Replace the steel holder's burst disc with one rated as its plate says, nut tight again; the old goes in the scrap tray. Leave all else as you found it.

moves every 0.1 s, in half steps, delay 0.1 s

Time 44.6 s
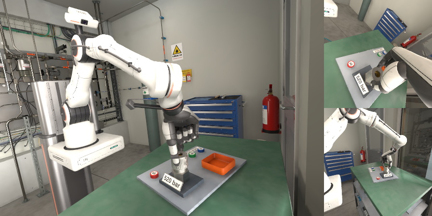C508 R507563386501600499525500597032t520529677i521601678m509564589r486561580l469559573e431459416

R498490500502490502500
hold
R498496502500500500500
hold
hold
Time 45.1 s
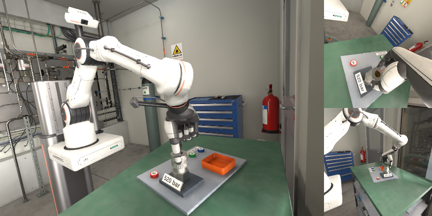C508 R506562386500600500518500598032t520529676i521601678m509564589r486561580l469559573e432460416

R500492500
R500484500
R498474502
R495462503
R497448508500502500500
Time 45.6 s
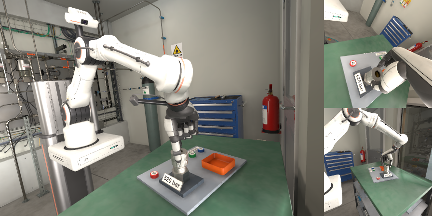C508 R507558386500600500519500598032t520529676i521601678m509564589r486561580l469559573e431459417

R495444515500504500500
R490462545500510500500
R484494576500516500500t503524495
R482528592500520500500
R480548592500522500500
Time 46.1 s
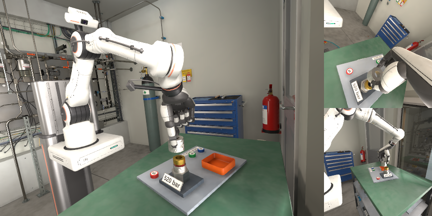C508 R505551395500600500526500597032t520529676i521601678m509564589r486561580l469559573e425451424

R481564582502520500500
R485574571502516498500
R489578551500512498500
R490574535500508498500
R493552517
